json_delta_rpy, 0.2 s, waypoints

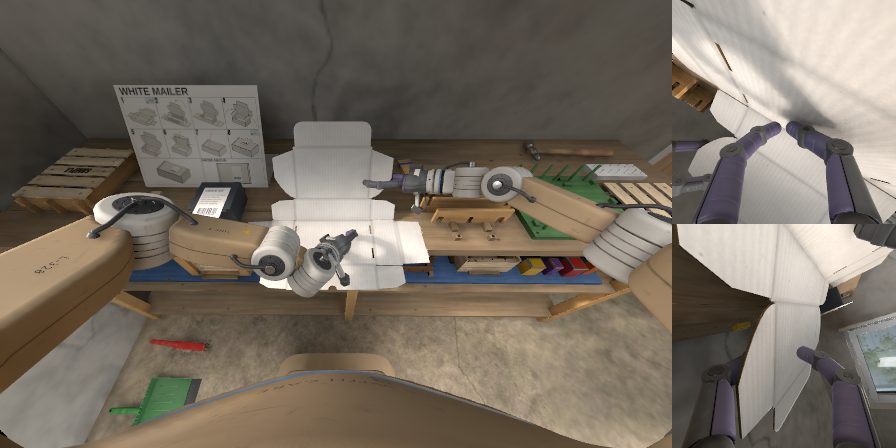R 571 -99 118, 39 87 -31, -78 49 39, 29, tips 0 -23 146, 0 23 147. L 453 -25 21, 75 -29 -60, -11 83 -54, 4, tips 0 10 145, 0 -11 147. Base. Head 0 52. Camera 98 -2 534, 61 0 -79, 0 -100 0

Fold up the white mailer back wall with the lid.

{"right": {"position": {"x": -17.5, "y": -0.2, "z": 6.9}, "rotation": {"roll": -4.8, "pitch": -7.2, "yaw": 5.2}, "grip": 0.20, "thumb": {"thumb_x": 0.0, "thumb_y": 3.4, "thumb_z": -0.7}, "index": {"index_x": 0.0, "index_y": 0.0, "index_z": 0.4}}, "left": {"position": {"x": 0.1, "y": 1.5, "z": -6.5}, "rotation": {"roll": 0.3, "pitch": 0.4, "yaw": -0.1}, "grip": 0.19, "thumb": {"thumb_x": 0.0, "thumb_y": 19.4, "thumb_z": 5.4}, "index": {"index_x": 0.0, "index_y": 0.1, "index_z": 0.0}}, "base": {"forward": 0.1, "left": 0.0, "turn_left": 0.0}}
